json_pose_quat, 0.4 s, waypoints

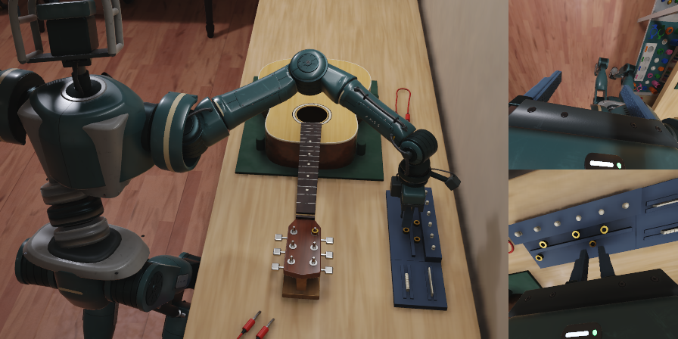R 91 -735 58, 0 0 -100, -99 -17 0, 19. L 308 281 344, 0 0 -100, 0 -100 0, 110. Base. Camera -1027 -720 1119, 73 23 -65, 28 -96 -2
{"right": {"position": [0.091, -0.735, 0.058], "rotation": [0.001, 0.765, -0.644, -0.001], "gripper": 0.019}, "left": {"position": [0.308, 0.281, 0.344], "rotation": [0.000, 1.000, 0.000, 0.000], "gripper": 0.110}, "base": [0.000, 0.000, 0.000]}

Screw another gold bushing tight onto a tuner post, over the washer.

{"right": {"position": [0.091, -0.735, 0.027], "rotation": [0.001, 0.764, -0.645, -0.001]}}
